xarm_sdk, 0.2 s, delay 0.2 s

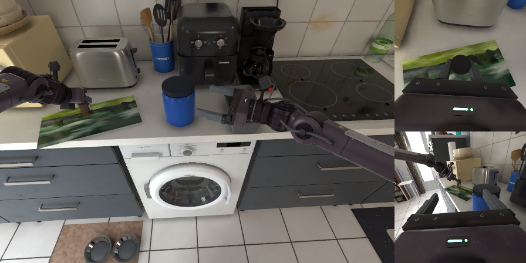R 617 -61 1120, 40 92 0, 92 -40 0, 110. L 792 400 1005, 71 0 -71, -1 -100 0, 41. Camera 138 -4 1482, 70 -4 -72, -6 -100 0
right.set_servo_cartesian([616.6, -60.7, 1120.0, -138.9, -89.6, 25.3])
right.set_gripper_position(847)
left.set_servo_cartesian([792.4, 399.9, 1005.2, 179.9, -44.8, -0.2])
left.set_gripper_position(317)

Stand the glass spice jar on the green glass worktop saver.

right.set_servo_cartesian([616.9, -60.2, 1120.1, -139.8, -89.7, 26.1])
left.set_servo_cartesian([792.1, 399.6, 992.1, 179.9, -44.9, -0.2])
left.set_gripper_position(244)
